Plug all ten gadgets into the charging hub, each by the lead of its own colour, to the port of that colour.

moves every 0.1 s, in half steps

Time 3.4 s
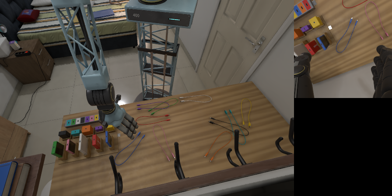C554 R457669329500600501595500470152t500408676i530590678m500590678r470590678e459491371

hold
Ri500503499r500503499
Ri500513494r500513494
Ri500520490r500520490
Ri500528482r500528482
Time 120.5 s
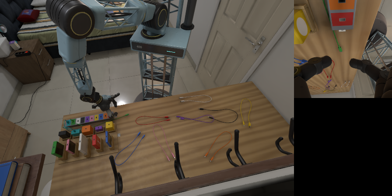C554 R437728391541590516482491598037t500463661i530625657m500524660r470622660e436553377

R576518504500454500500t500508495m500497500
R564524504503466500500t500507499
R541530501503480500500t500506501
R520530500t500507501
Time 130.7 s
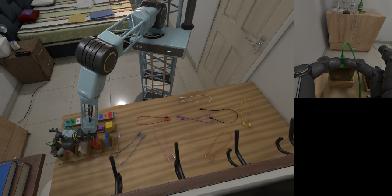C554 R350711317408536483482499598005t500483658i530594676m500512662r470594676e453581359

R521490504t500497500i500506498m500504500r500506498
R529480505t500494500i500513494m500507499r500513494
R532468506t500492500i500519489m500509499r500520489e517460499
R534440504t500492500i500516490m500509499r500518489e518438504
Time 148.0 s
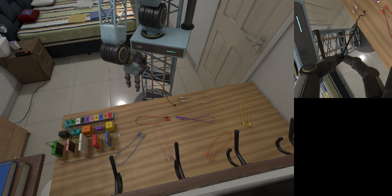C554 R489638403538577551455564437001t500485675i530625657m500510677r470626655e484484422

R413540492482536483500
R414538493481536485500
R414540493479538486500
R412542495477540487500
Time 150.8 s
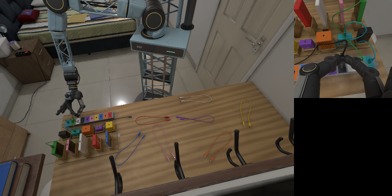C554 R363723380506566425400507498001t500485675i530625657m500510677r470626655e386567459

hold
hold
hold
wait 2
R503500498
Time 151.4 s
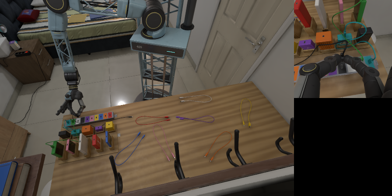C554 R364722380506566425400506498001t500485675i530625657m500510677r470626655e386567459

hold
hold
R500504500
R501522504499494506500
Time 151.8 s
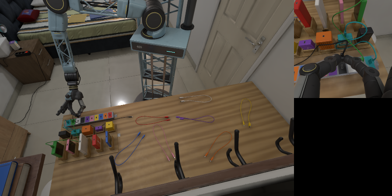C554 R364723379506566425400506498001t500485675i530625657m500510677r470626655e386567459

R502542509500488513500
R501552512498488517500
R503550510498488514500
R502538506499492508500
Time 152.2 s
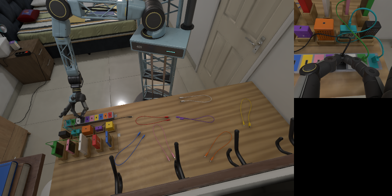C554 R364734382506566425401496488001t500485675i530625657m500510677r470626655e383577461

R500524500
R502514499
R500510500
R500510500
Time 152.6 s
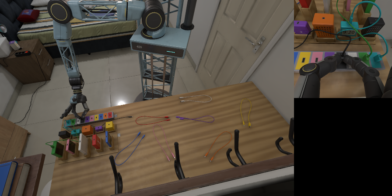C554 R364737382506566425401495488001t500485675i530625657m500510677r470626655e383581461

R500510500
R500506500
hold
hold
R502510499
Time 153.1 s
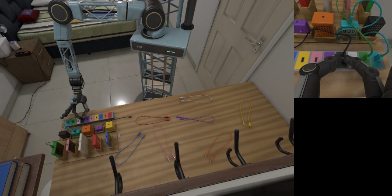C554 R364738382506566425401495488001t500485675i530625657m500510677r470626655e383582461

R500516497
R500520497
R502522496
R502522496
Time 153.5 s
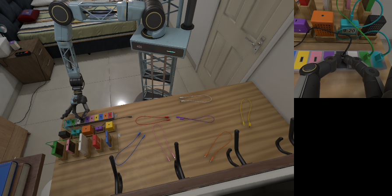C554 R364739382506565424401495488001t500485674i530625657m500510677r470626655e383584461

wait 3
R500516497
R500518497
R500520497
hold
hold
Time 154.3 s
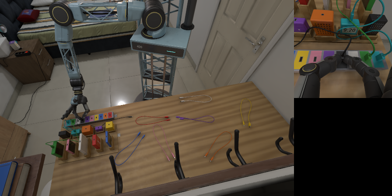C554 R364740381506565424401495488001t500485674i530625657m500510677r470626655e382585461

R500510497t500516493m500475487
R502502499t500501500m500499500
R500500500t500499500m500499500
R500498503m500500499
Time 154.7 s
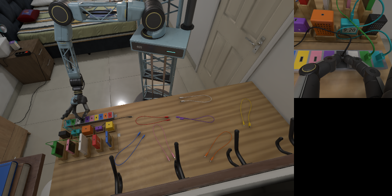C554 R364740382506566425401495488005t500483675i530625657m500512678r470626655e383584461

R500492510t500500499m500500499
R499486516t500500499
R498472524t500498499m500501499e503470508
R500460526t500498500e505460509
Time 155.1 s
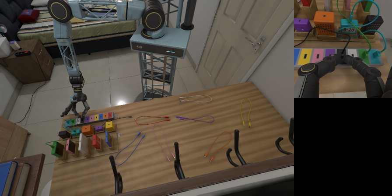C554 R364735385506566425401495488007t500482674i530625657m500513677r470626655e383580463

R500452523t500498501m500505501r500499501e507450509
R501448517
R500446513
R499450511
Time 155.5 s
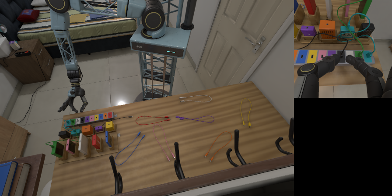C554 R364724389506566425401495488012t500481675i530625657m500517678r470625656e385569465

R501470507r500500501
hold
Rm500501500
hold
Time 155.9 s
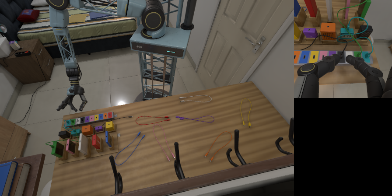C554 R364722390506566425401495488013t500481675i530625657m500517678r470625656e386565466

Rt500499501
Rt500489505m500511504
Rt500466508m500534507
Rt500447505m500555504
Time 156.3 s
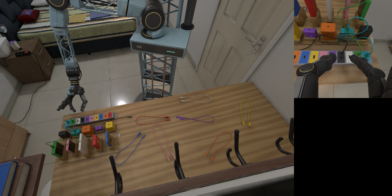C554 R364722390506566425401495488049t500464682i530625657m500537684r470625657e386565466

Rt500440498m500560497
Rt500455494m500544493
hold
Rt500486495
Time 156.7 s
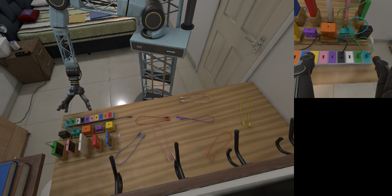C554 R364722390506566425401495488152t500413678i530625657m500589679r470625657e386565466

hold
R501496502t500497498m500499500
R506482501503502500500t500502499m500495500
R512466499508506501500t500506499m500492500
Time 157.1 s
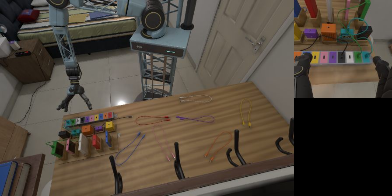C554 R364719390505567426401495489152t500411676i530625657m500586679r470625657e386563466

R520454497522514503500t500509500m500490500
R529450495534518501500t500510499m500490499
R535448493544522499500t500510500m500489500
R538452493549524498500t500508500m500489500
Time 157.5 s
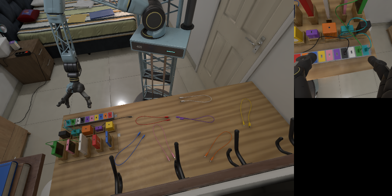C554 R370709390495584446400496503127t500423676i530625657m500573678r470625657e394543458

R536460495546524497500t500506500m500489500
R535470496540520497500t500506500m500489500
R535478496538520496500t500506500m500489500e524466489
R538480496541524494500t500508500m500489500e511482504
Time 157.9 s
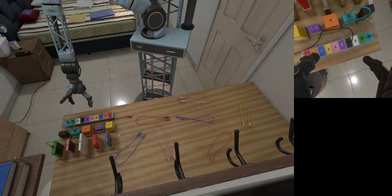C554 R377703390490596473402495518107t500429676i530625657m500560678r470625657e404529446

R549480495543528490500t500508500m500489500e509490488
R569480495542536485500t500509500m500489500e510492474
R576482494533540487500t500509499m500488495e517492459
R582488498518546491500t500509499m500488490e530482447
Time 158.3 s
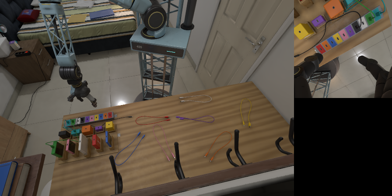C554 R391699390495600501410495543084t500439676i530625657m500546676r470625657e408526441

R588492500508550494500t500509499m500489486e543472439
R590494499503550498500t500509500m500490486
R591498500502550499500t500510500m500490491
R590502501499550498500t500510495m500490496
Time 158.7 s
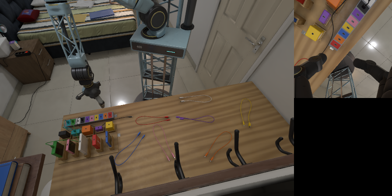C554 R411698390497600504433496574060t500449676i530625657m500532661r470625657e419519426

R590504501499550498500t500511490m500490499
R591506500502548496500t500512485m500494500
R594510501504548495500t500511486m500494500
R597518501502546493500t500510491
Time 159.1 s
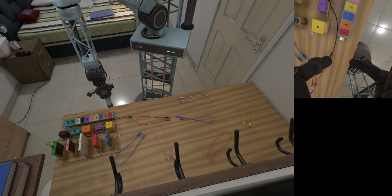C554 R431699391501600505464496593037t500464660i530625657m500524660r470625657e432516411

R600528501503544490500t500508496
R598544503504534489500t500506499
R591562503501522489500t500505500
R574570501500510490500t500506501
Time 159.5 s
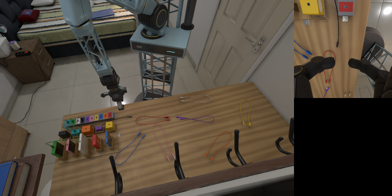C554 R452710392510599505486496599028t500471658i530625657m500522660r470625657e440524395

R556566500502502493500t500502500m500498499
R531554501t500504498i500498502m500492496r500497502
R513540500499500498500t500502500i500500499m500500499r500499500
R503522500t500502499i500499500m500498499r500499500
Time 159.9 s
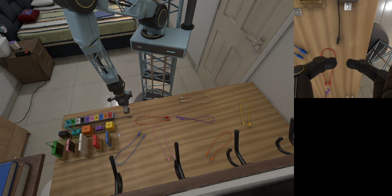C554 R458721392512599506487496599020t500475657i530623659m500518658r470623658e444536382

Rt500502501i500502498m500504502r500502498
Ri500505496
Ri500505496
R502502499
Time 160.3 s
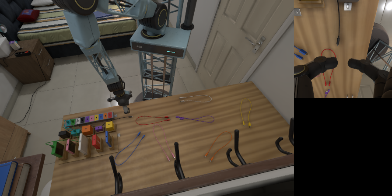C554 R457721392512599505486496599022t500476658i530625657m500521660r470624657e444537381

R499526496500502500500e493526488
R497554490500506500500
R497586482500510500500
R497604480500514500500
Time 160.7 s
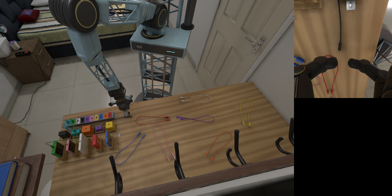C554 R457735389513599505492496600022t500476658i530623658m500521660r470624657e442548375

R496598485500514500500
R497580492
R499556498498504501500
R502536499
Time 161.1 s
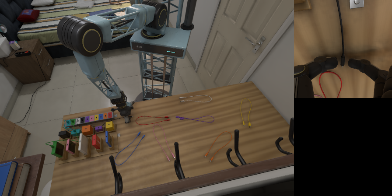C554 R457751388513599504498496600022t500476658i530623658m500521660r470624657e441567369

R500518500
hold
hold
hold
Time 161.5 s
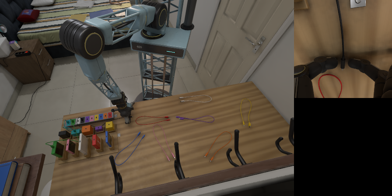C554 R457753387513599504498496600021t500476658i530623658m500521660r470624657e442569368

R500502500
R500504500t500499500
R500504500
Rt500499501
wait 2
Rt500502501m500497500
